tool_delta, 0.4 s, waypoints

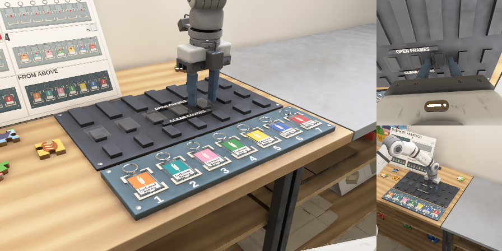R 39 301 696, 0 100 0, 82 0 58, 44. Camera 317, 1 47 88, 100 -2 0

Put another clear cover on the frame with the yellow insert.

R500500502500500500489
